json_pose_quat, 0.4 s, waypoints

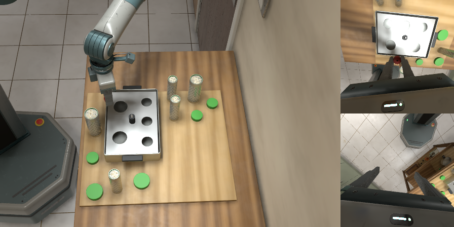R 441 -280 321, 0 0 -100, 0 100 0, 128. L 474 312 171, 0 0 -100, 89 -45 0, 27. Base. Camera 1124 -74 1252, -37 39 -85, 68 73 4
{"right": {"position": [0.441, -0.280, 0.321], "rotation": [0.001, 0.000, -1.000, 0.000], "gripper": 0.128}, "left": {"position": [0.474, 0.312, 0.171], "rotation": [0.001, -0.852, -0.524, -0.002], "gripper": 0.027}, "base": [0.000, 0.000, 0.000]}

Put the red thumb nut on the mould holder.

{"right": {"rotation": [0.002, 0.000, -1.000, 0.000]}, "left": {"position": [0.535, 0.346, 0.158], "rotation": [0.000, -0.629, -0.777, -0.005], "gripper": 0.000}}
